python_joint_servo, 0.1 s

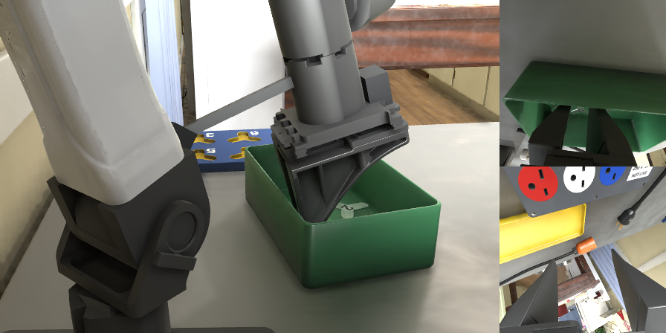R joints -29 -11 120 53 52 -36, 322 -349 114, 50 43 -75, -30 90 31, 75. L joints 41 -16 139 46 81 -39, 213 168 28, 4 -25 -97, 99 17 0, 23. Camera -246 215 267, 93 0 -38, 0 -100 -1
right.servo_j([-0.510, -0.188, 2.100, 0.934, 0.906, -0.622])
right.gripper.move(0.075)
left.servo_j([0.711, -0.276, 2.419, 0.798, 1.408, -0.673])
left.gripper.move(0.023)

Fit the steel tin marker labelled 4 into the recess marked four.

left.servo_j([0.708, -0.264, 2.440, 0.763, 1.406, -0.678])
